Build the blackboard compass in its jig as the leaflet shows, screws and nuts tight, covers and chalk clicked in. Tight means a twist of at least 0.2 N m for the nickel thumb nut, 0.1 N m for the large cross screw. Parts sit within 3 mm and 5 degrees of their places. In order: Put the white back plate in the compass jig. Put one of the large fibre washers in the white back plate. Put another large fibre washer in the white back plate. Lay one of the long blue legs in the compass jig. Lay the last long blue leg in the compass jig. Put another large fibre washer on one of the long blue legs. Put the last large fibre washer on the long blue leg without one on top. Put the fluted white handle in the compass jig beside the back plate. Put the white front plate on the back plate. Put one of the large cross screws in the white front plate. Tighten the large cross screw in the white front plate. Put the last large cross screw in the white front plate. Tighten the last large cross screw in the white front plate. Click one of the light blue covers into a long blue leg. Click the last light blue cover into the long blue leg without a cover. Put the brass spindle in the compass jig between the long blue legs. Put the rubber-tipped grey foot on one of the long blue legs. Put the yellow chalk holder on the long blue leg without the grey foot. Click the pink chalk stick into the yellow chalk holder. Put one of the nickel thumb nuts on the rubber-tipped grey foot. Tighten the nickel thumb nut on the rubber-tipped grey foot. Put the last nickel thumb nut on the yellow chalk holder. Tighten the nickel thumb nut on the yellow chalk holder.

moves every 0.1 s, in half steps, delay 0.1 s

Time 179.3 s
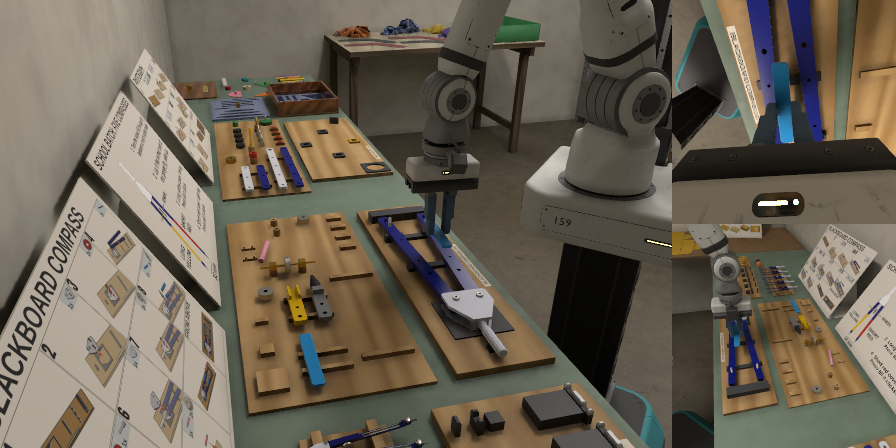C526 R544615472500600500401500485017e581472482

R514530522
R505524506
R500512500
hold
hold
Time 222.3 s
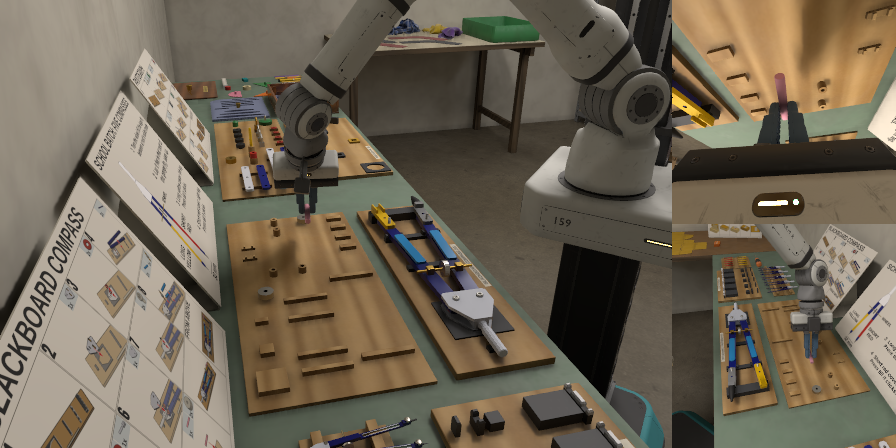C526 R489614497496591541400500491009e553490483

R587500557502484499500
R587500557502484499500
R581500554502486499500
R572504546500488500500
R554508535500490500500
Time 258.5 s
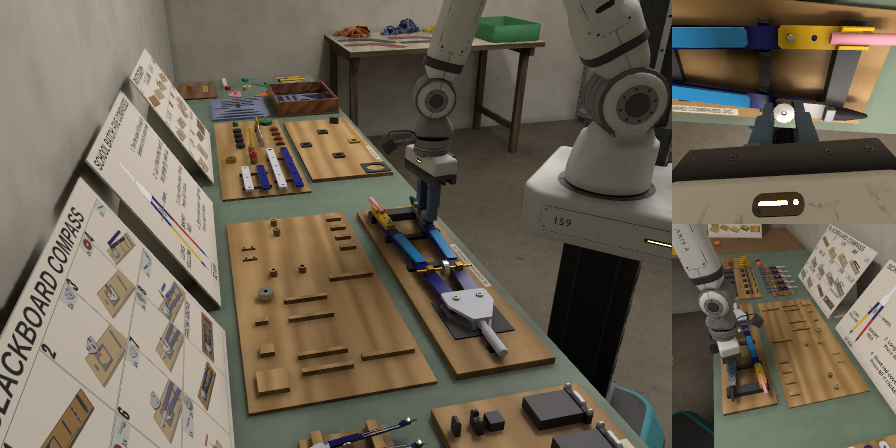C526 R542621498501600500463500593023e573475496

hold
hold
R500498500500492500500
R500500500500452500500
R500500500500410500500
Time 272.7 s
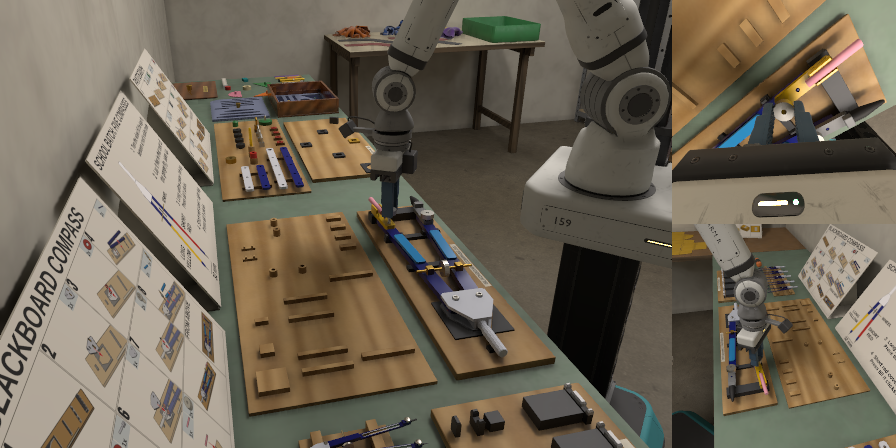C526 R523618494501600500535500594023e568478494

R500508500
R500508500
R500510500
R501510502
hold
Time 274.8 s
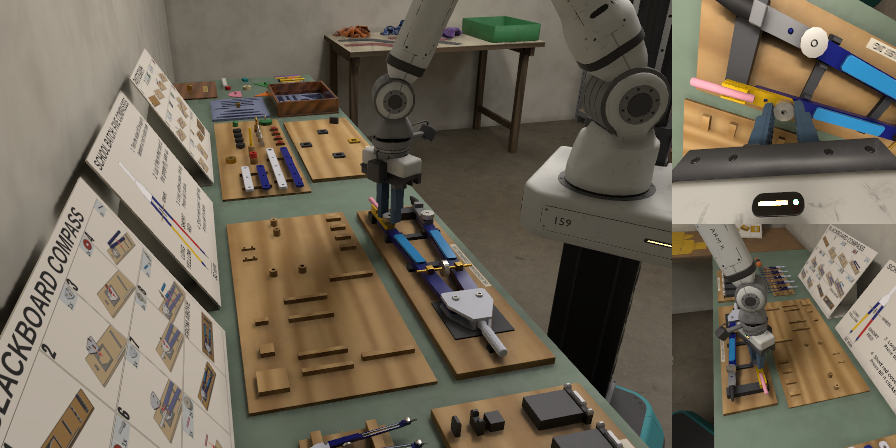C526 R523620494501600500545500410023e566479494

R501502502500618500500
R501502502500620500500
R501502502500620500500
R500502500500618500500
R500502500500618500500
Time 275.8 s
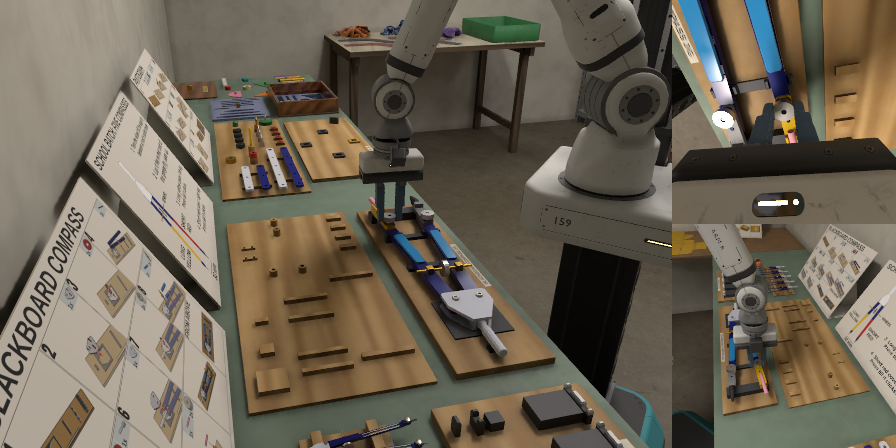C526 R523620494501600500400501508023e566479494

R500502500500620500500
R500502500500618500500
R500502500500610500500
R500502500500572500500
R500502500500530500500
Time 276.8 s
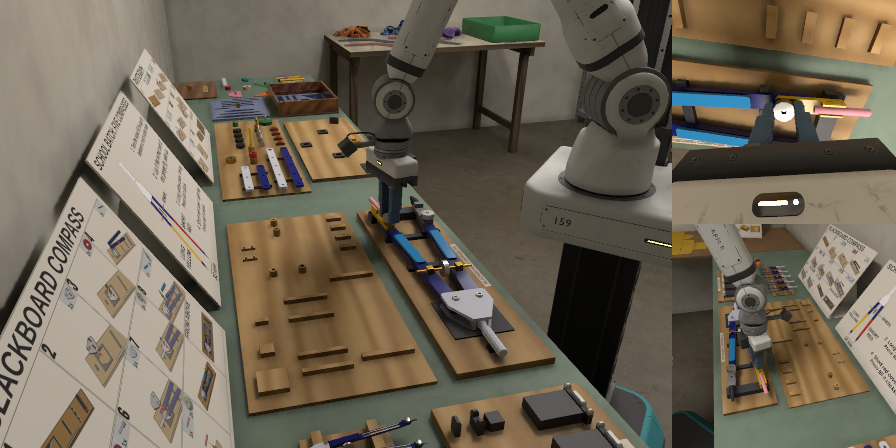C526 R523621494501600500458500591031e566479494

hold
R500498500500494500500
R500498500500454500500
R500498500500410500500
R500498500500388500500
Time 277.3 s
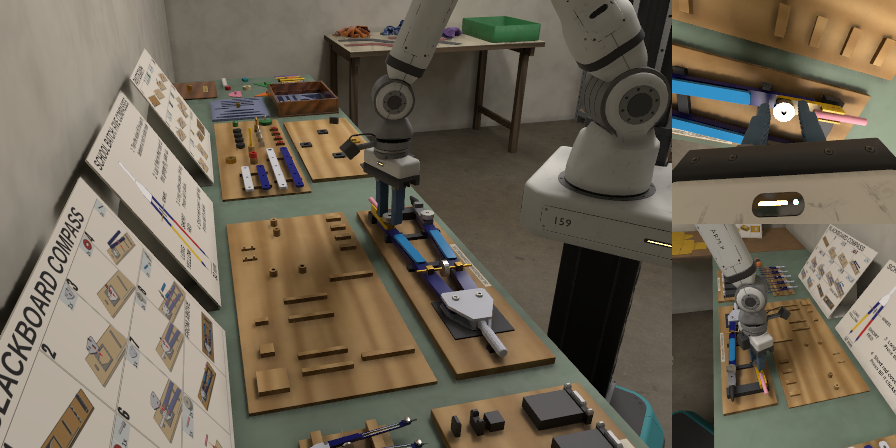C526 R523620494501600500425501566033e566479494

R500498500500384500500
R500500500500382500500
R500500500500382500500
R500500500500382500500
R500500500500382500500
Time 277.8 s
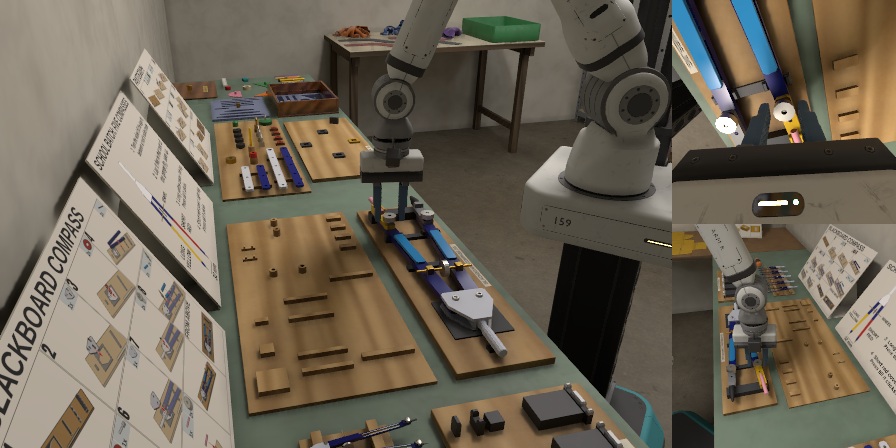C526 R523620494501600500403501477033e566479494

R500500500500382500500
R500500500500382500500
R500500500500384500500
R501500502500384500500
R501500502500382500500
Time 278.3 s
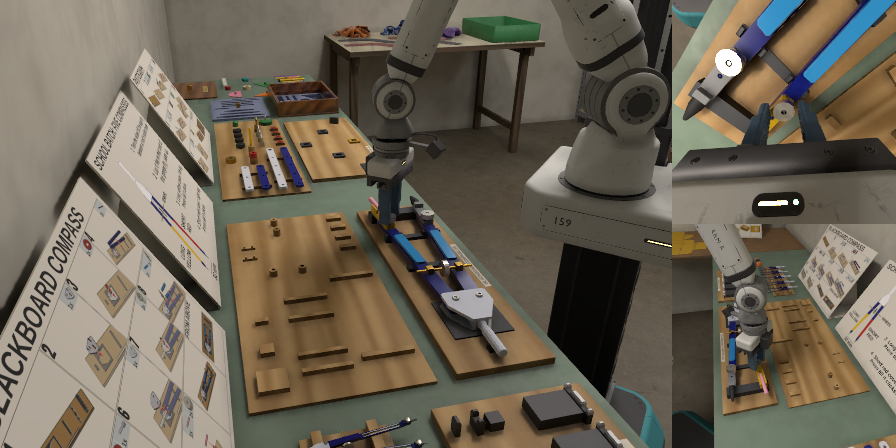C526 R523620494500600500472500404033e566479494

R500500500500382500500
R500500500500382500500
R500500500500382500500
R500498500500384500500
R500498500500384500500
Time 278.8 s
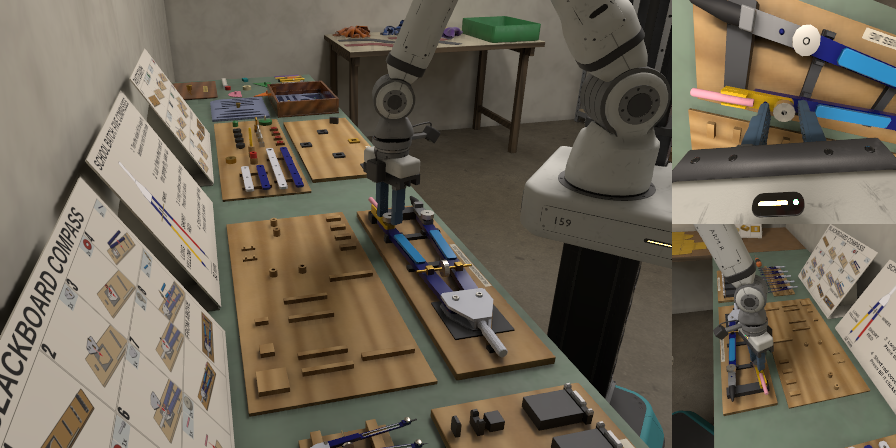C526 R523620494501600499570499429033e566479494

R500500500501382502500
R500500500501382502500
R500500500500382500500
R500500500500382500500
R500500500500382500500
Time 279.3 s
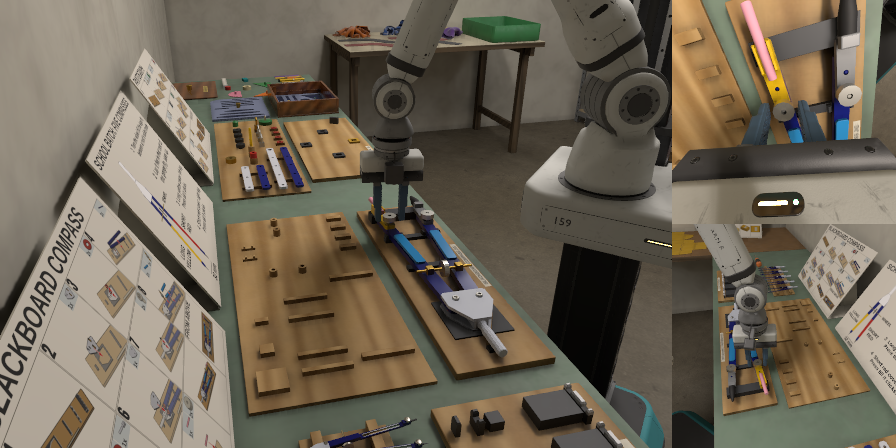C526 R523620494501600500596499527033e566479494

R500500500500384500500
R500500500500384500500
R500500500500390500500
R500500500500428500500
hold
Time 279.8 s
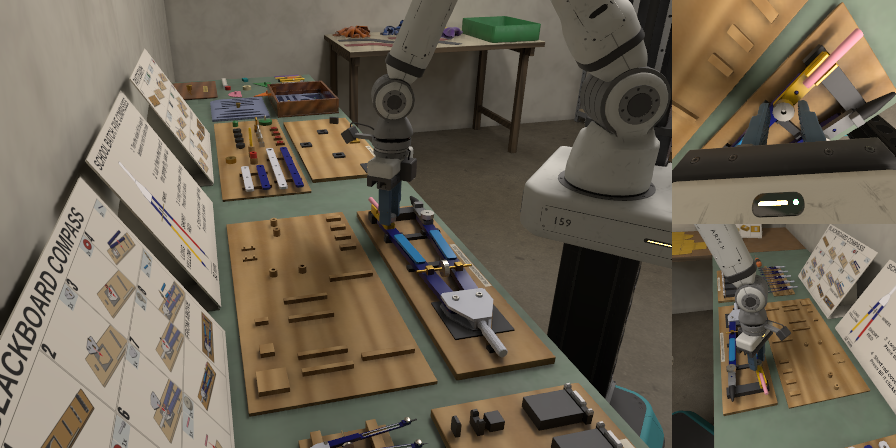C526 R523620494501600500536500593033e566479494

hold
hold
R500498500500500500467
hold
hold
hold
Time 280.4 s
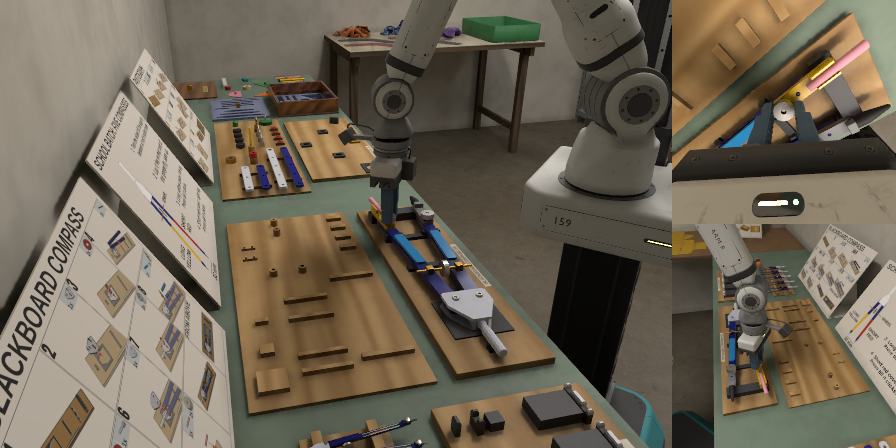C526 R523620494501600500535500594024e566479494

hold
hold
R500500500500526500500
R500500500500570500500
R500500500500604500500
R500500500500616500500
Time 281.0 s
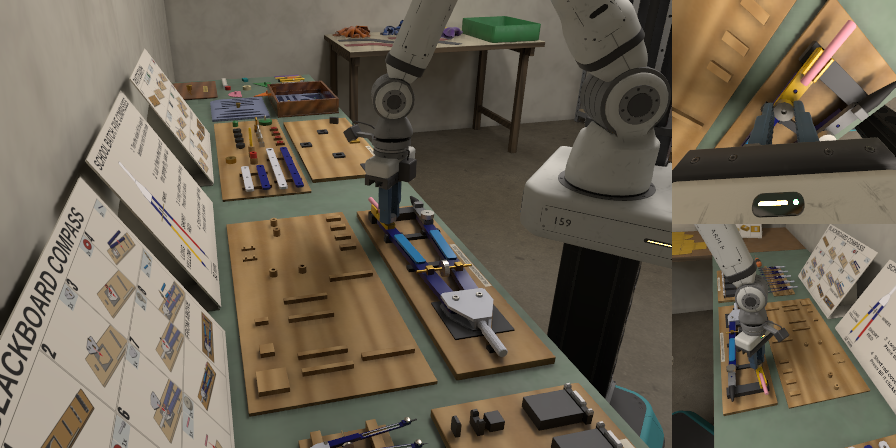C526 R523620494501600500570499571023e566479494

R500500500500618500500
R500500500500618500500
R500500500500618500500
R500500500500616500500
R500500500500616500500
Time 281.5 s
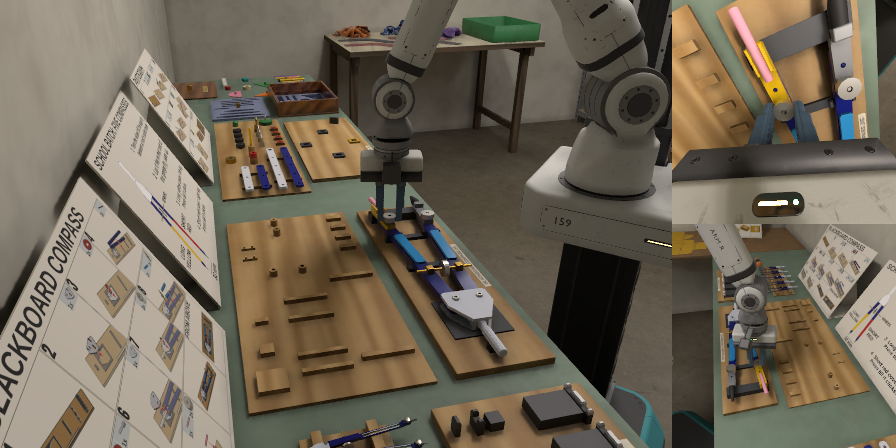C526 R523620494501600500596499474023e566479494

R500500500500618500500
R500500500500618500500
R500500500500618500500
R500500500500618500500
R500500500500618500500
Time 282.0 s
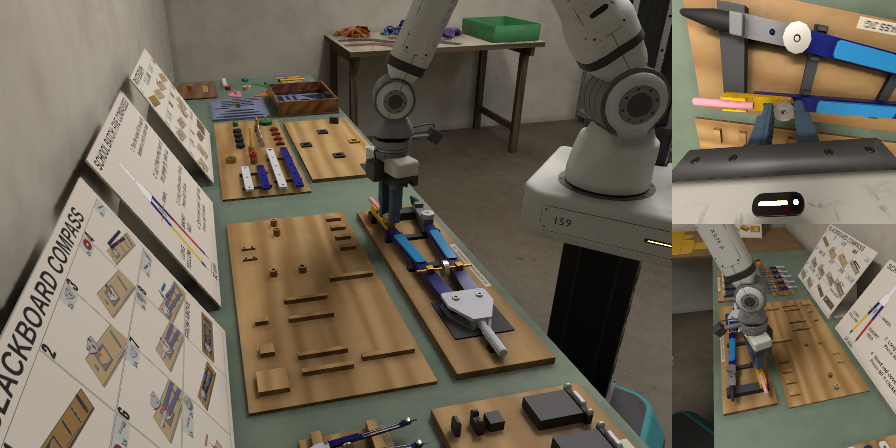C526 R523620494500600500524500403023e566479494

R500500500499618498500
R500500500499618498500
R500500500500616500500
R500500500500616500500
R500500500500618500500
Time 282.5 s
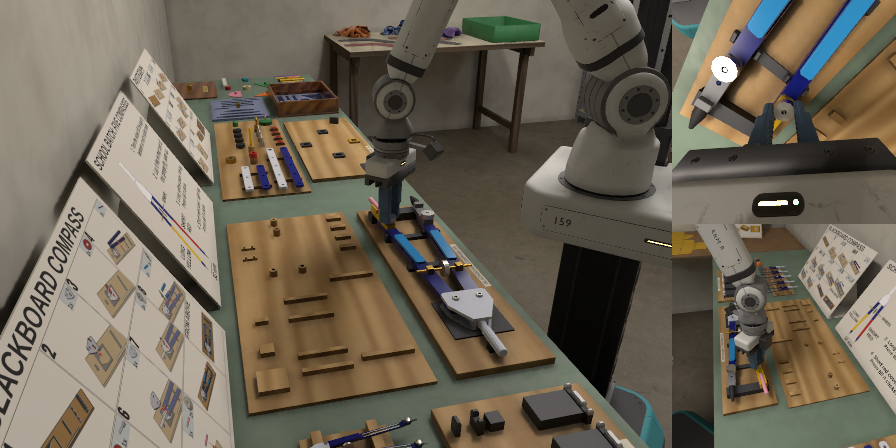C526 R523620494500600500428500431023e566479494

R500500500500618500500
R500500500500618500500
R500500500500618500500
R500500500500618500500
R500500500500618500500
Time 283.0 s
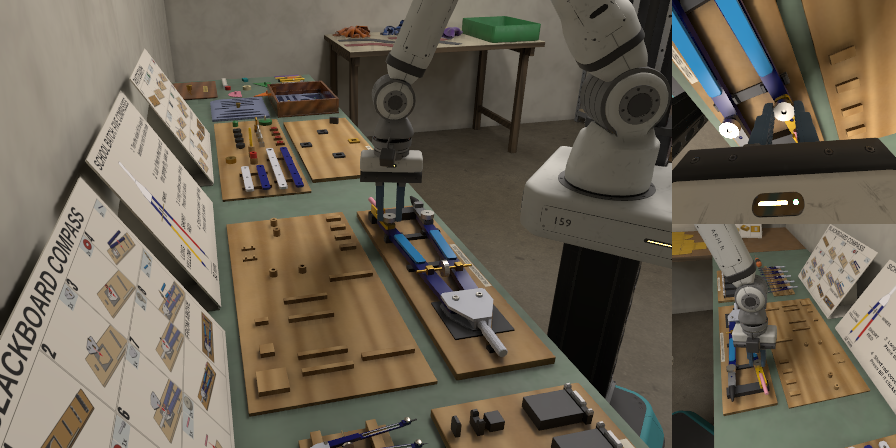C526 R523621494501600500404501529023e566479494

R500500500500618500500
R500500500500616500500
R500500500500592500500
R500500500500548500500
hold
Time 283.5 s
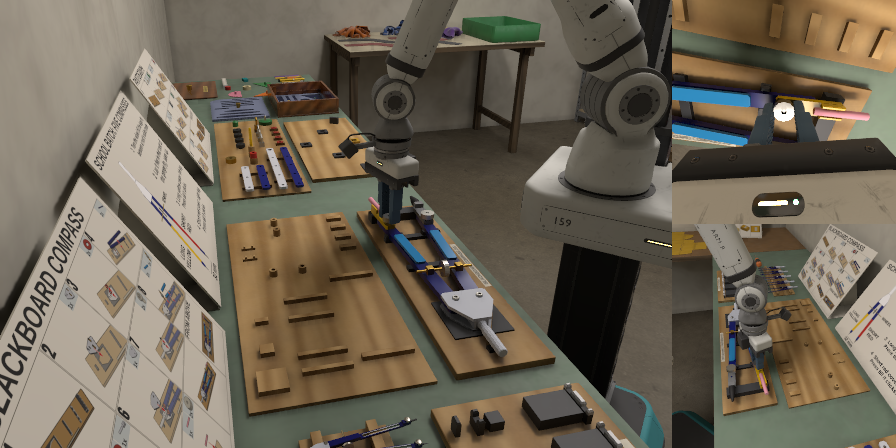C526 R523621494501600500459500591023e566479494

hold
R500500500500500500515
R500500500500500500510
hold
hold
R500500500500492500500
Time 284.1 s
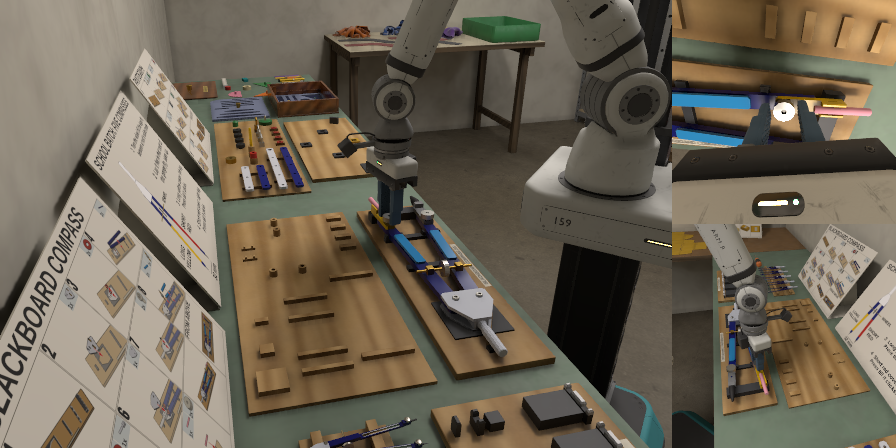C526 R523621494501600500459500591033e566479494

R500500500500452500500
R500500500500410500500
R500500500500388500500
R500500500500384500500
R500500500500382500500
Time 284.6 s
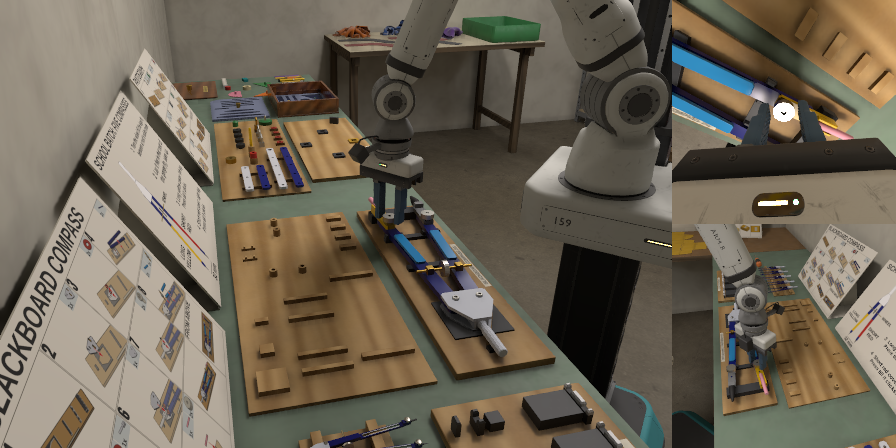C526 R523621494501600500413500548033e566479494

R500500500499382498500
R500498500499382498500
R500498500500382500500
R500500500500384500500
R500500500500384500500
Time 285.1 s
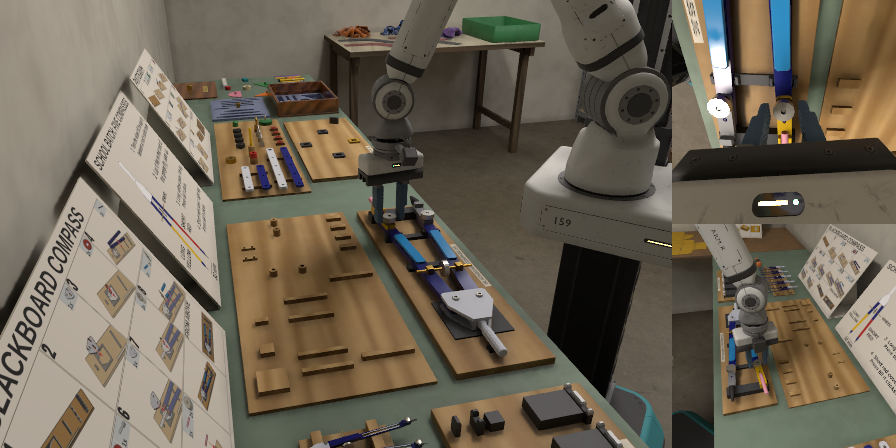C526 R523621494501600500415501447033e566479494

R500500500500382500500
R500500500500382500500
R500500500500382500500
R500500500500382500500
R501500502500384500500
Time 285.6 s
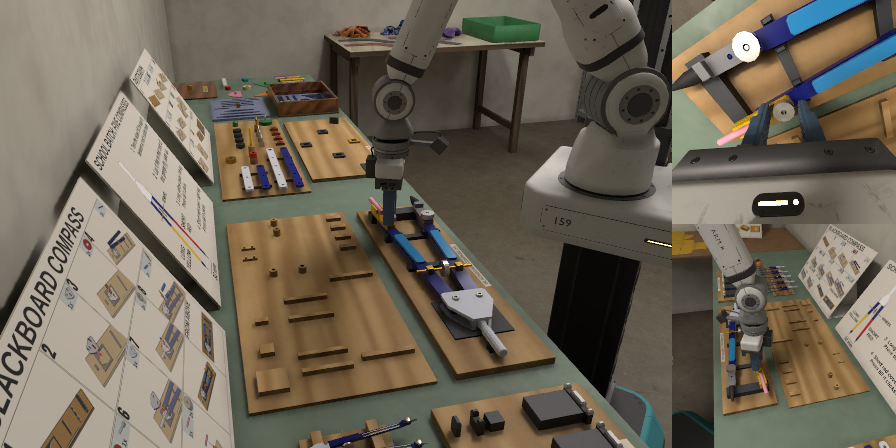C526 R523621494501600500504500400033e566479494

R501500502500384500500
R500500500500382500500
R500500500500382500500
R500498500500382500500
R500498500500382500500
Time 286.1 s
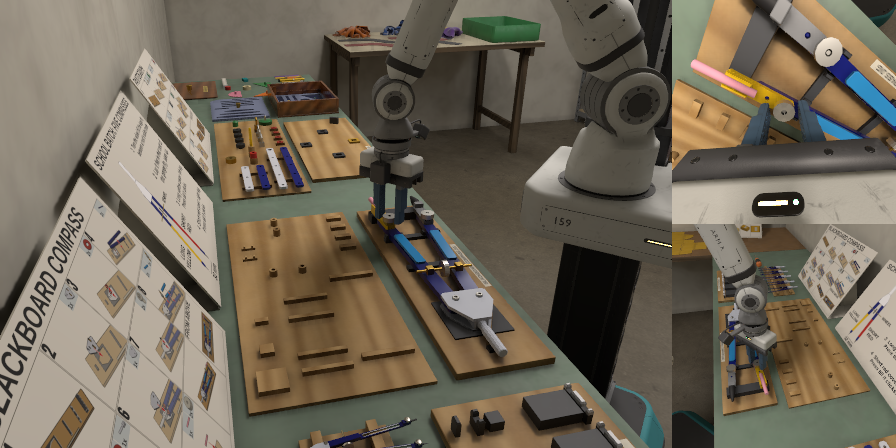C526 R523621494501600500589499454033e566479494

R500500500500382500500
R500500500500384500500
R500500500500384500500
R500500500500382500500
R500500500498382501500
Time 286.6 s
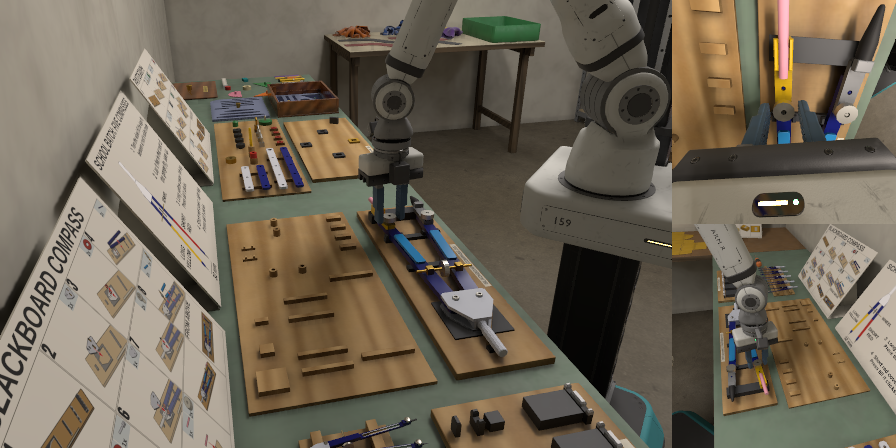C526 R523621494501600500584499555033e566479494

R500500500498390501500
R500498500500430500500
R500500500500472500500
hold
hold
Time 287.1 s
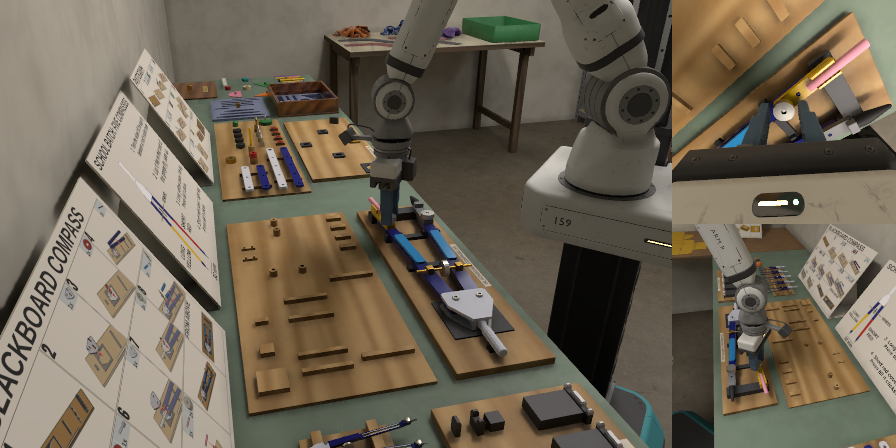C526 R523621494501600500534500594033e566479494

R500498500500502500467
hold
hold
hold
hold
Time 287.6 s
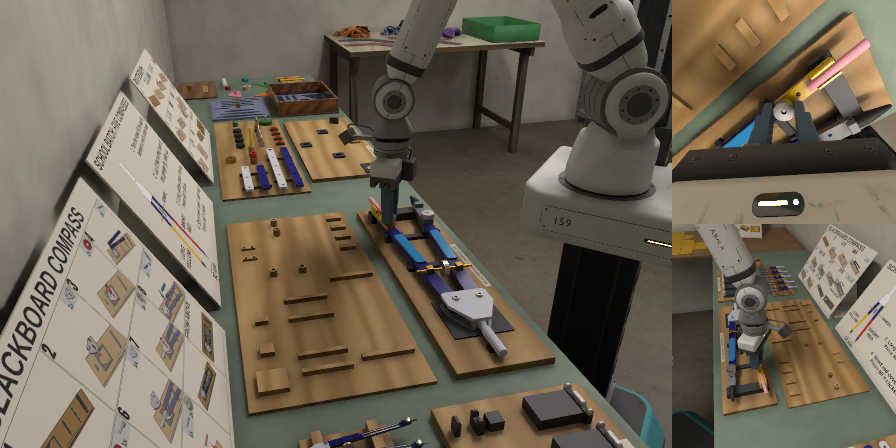C526 R523621494501600500535500594023e566479494

hold
R500500500500508500500
R500500500500546500500
R500500500500588500500
R500500500500612500500
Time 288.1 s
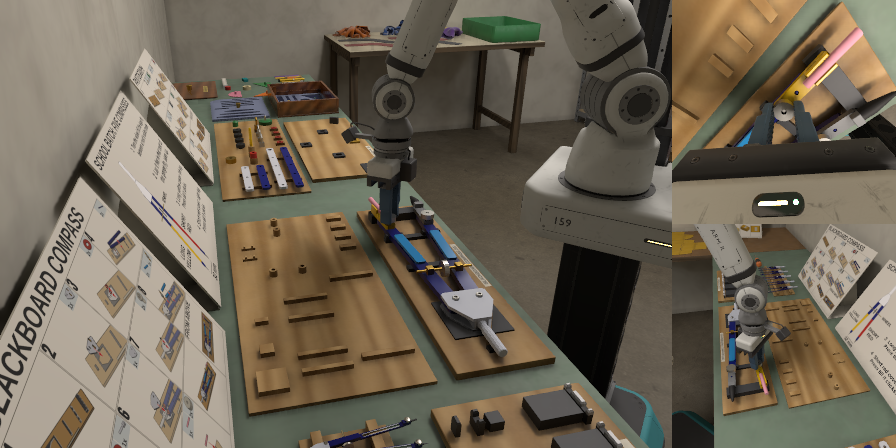C526 R523621494501600500563500578023e566479494

R500500500500618500500
R500500500500618500500
R500500500500618500500
R500500500500618500500
R500500500500616500500
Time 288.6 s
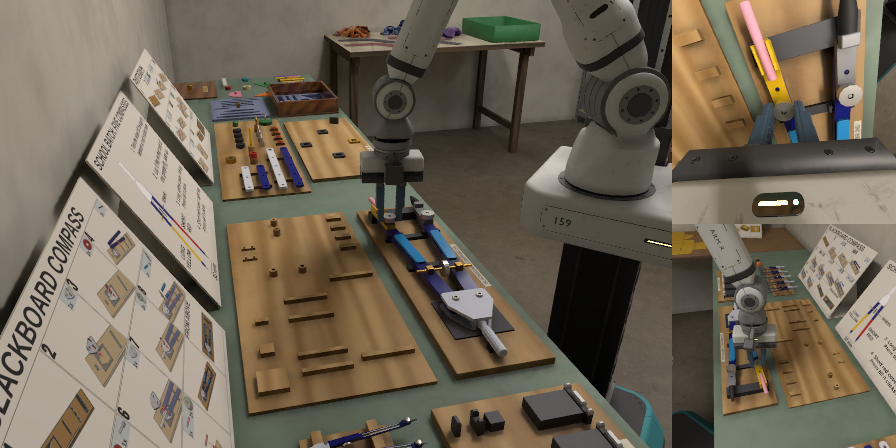C526 R523621494500600500599500484023e566479494

R500500500500616500500
R500500500499618498500
R500500500499618498500
R500500500500618500500
R500500500500618500500
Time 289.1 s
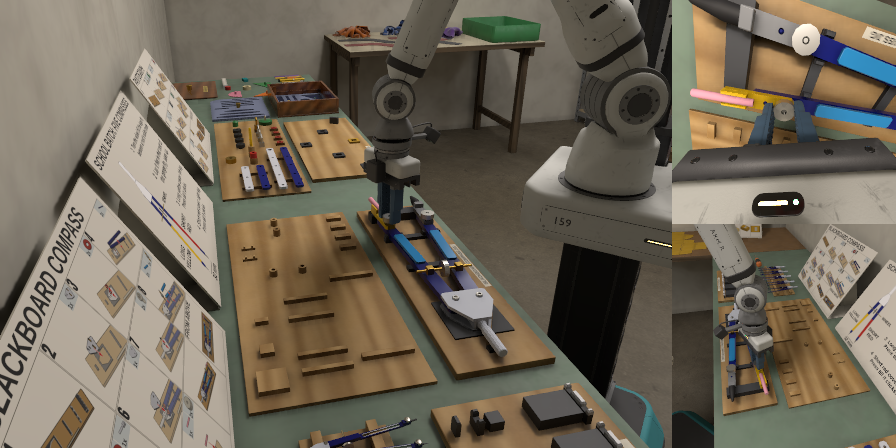C526 R523621494500600500535500406023e566479494

R500500500499618498500
R500500500499618498500
R500500500500618500500
R500500500500618500500
R500500500500616500500
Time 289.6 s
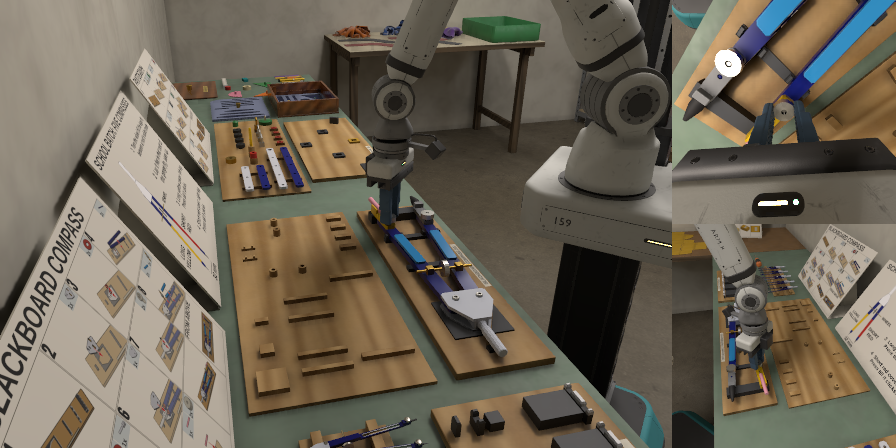C526 R523621494501600500435501424023e566479494

R500500500500616500500
R500500500500618500500
R500500500500618500500
R500500500500618500500
R500500500500618500500
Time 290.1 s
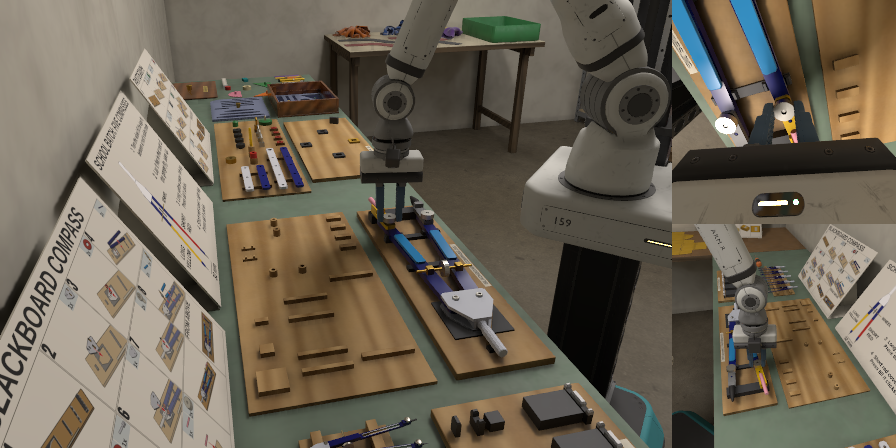C526 R523621494501600500402501519023e566479494

R500500500500618500500
R500500500500618500500
R500500500500610500500
R500500500500570500500
R500500500500528500500
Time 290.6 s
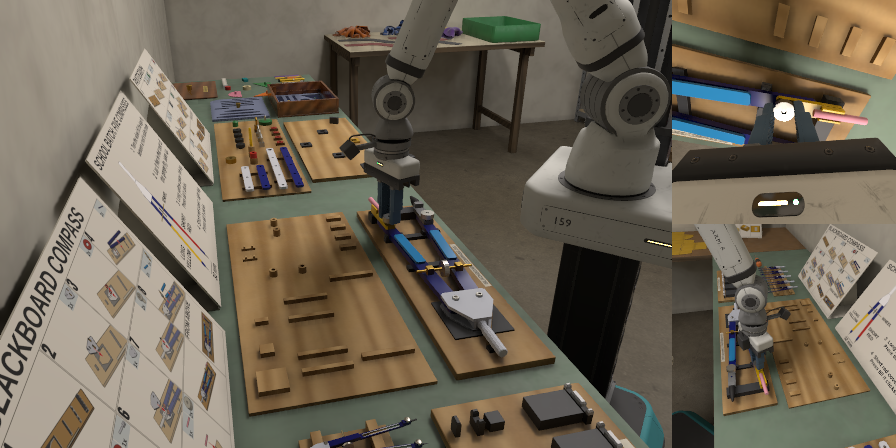C526 R523621494501600500457500590023e566479494

hold
hold
R500500500500498500515
R500500500500498500510
R500500500500500500500
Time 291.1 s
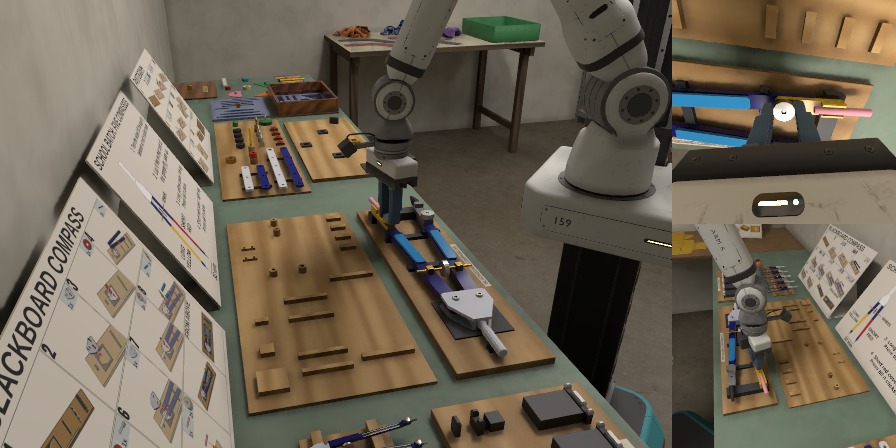C526 R523621494501600500458500591035e566479494

hold
hold
hold
R500500500500492500500
R500500500500452500500
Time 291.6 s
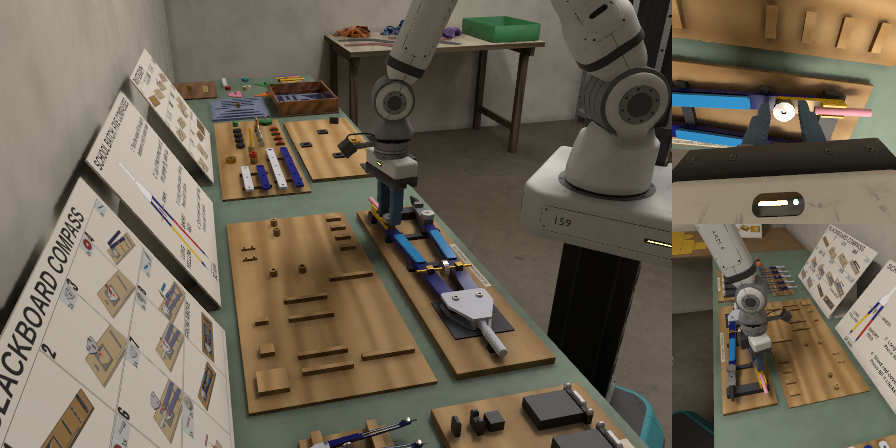C526 R523621494501600500457500590033e566479494

R500500500500410500500
R500500500500388500500
R500500500500384500500
R500500500500382500500
R500500500500382500500
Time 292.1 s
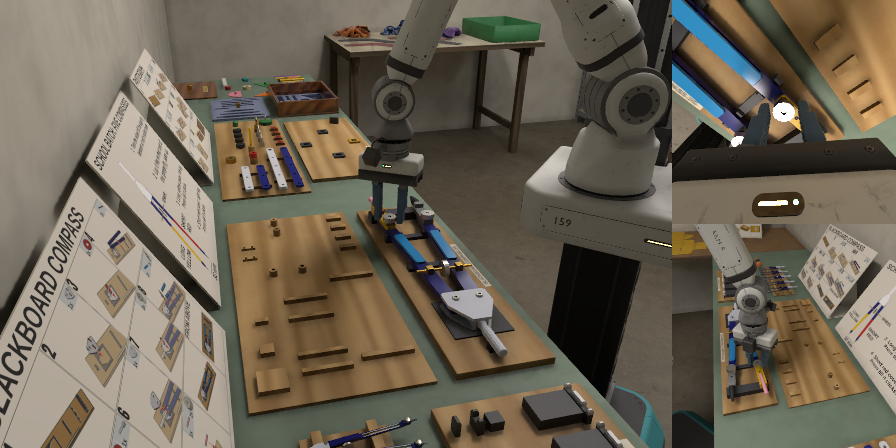C526 R523621494501600500402501519033e566479494

R500498500500382500500
R501498502500384500500
R501500502500384500500
R500500500500382500500
R500500500500382500500
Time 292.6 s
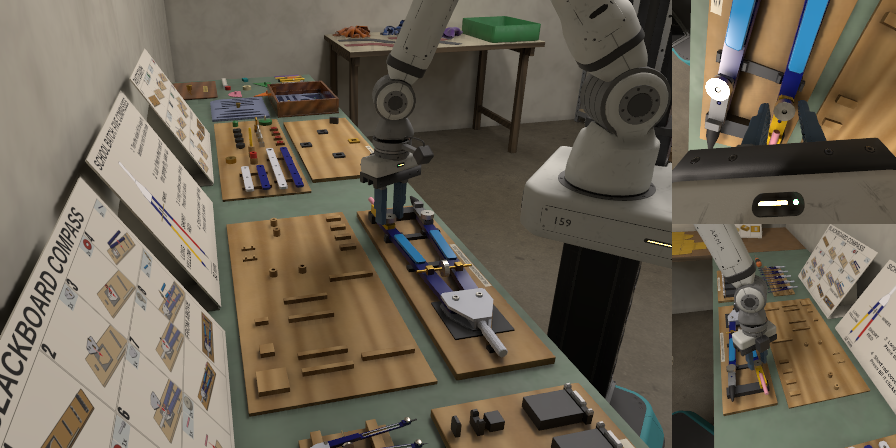C526 R523621494500600500436500424033e566479494

R500500500500382500500
R500500500500382500500
R500500500500382500500
R500500500500384500500
R500500500502384499500
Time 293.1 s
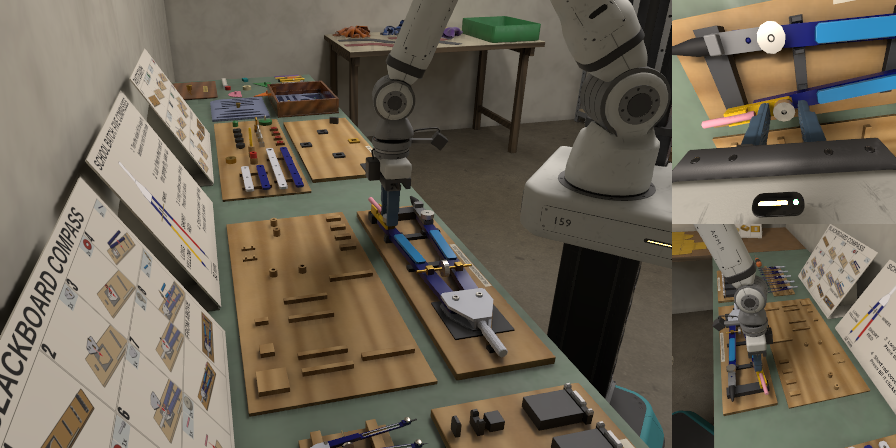C526 R523621494501600500535499406033e566479494

R500500500500382500500
R500500500500382500500
R500498500501382502500
R500498500501382502500
R500500500500384500500
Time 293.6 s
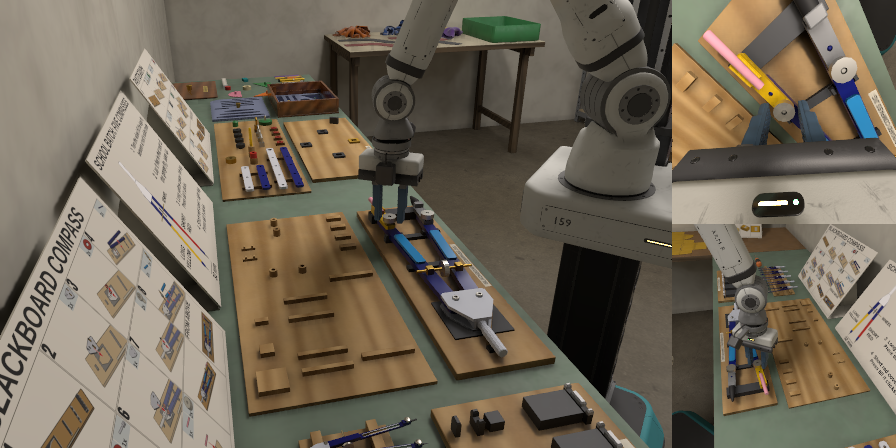C526 R523621494500600500599500485033e566479494

R500500500500384500500
R500500500500382500500
R500500500500382500500
R500500500500382500500
R500500500500390500500
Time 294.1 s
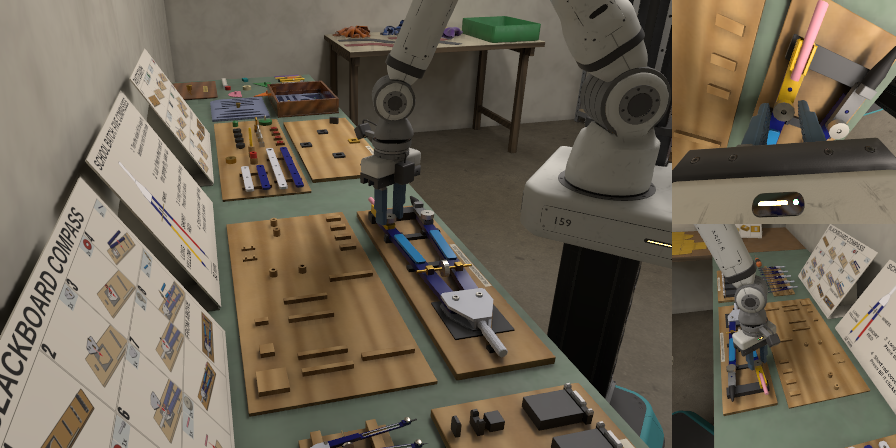C526 R523621494501600500562499578033e566479494

R500498500500430500500
hold
R500500500500496500500
hold
R500500500500500500467
hold
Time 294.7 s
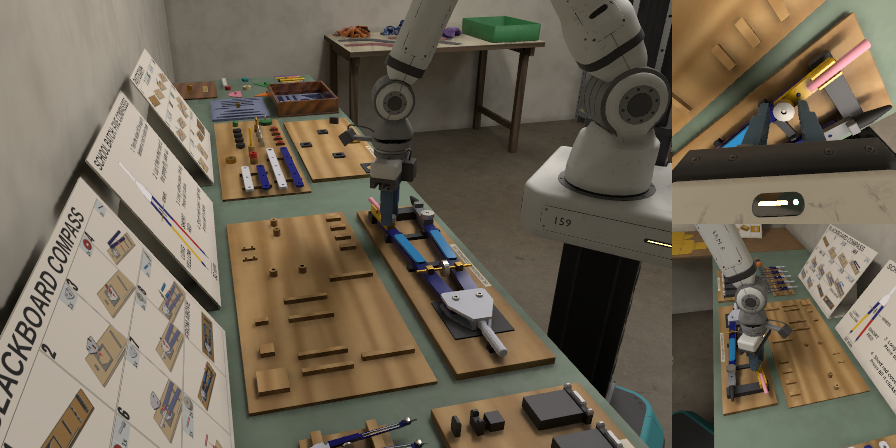C526 R523621494501600500535500594033e566479494

hold
hold
hold
hold
R500500500500508500500
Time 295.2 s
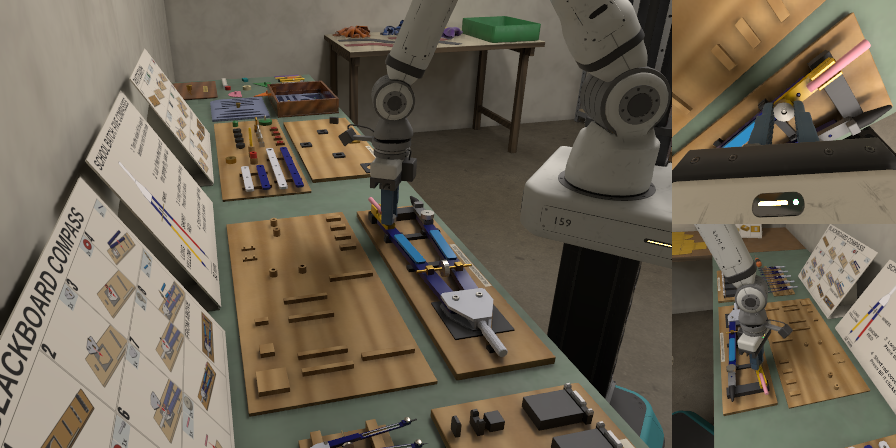C526 R523621494501600500535500594023e566479494

R500500500500548500500
R500500500500590500500
R500500500500612500500
R500500500500616500500
R500500500500618500500
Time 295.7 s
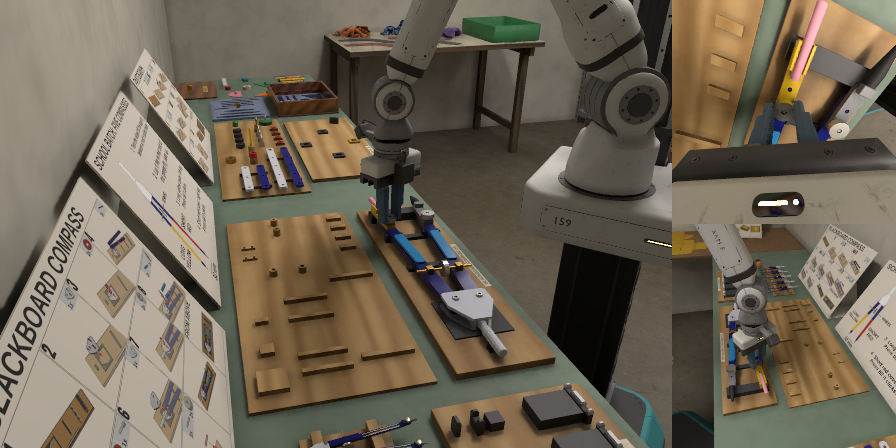C526 R523621494501600500589499546023e566479494

R500500500500618500500
R500500500500618500500
R500500500500618500500
R500500500500616500500
R500500500500616500500
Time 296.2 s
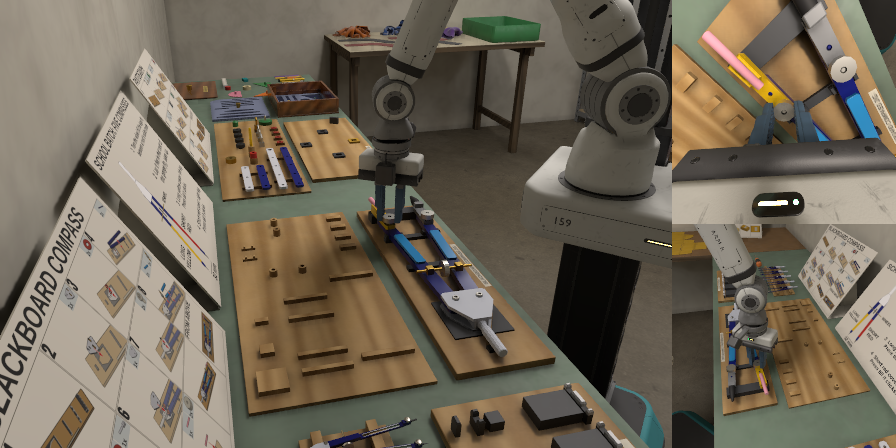C526 R523621494501600500583499445023e566479494

R500500500500618500500
R500500500500618500500
R500500500500618500500
R500500500500618500500
R500500500500618500500
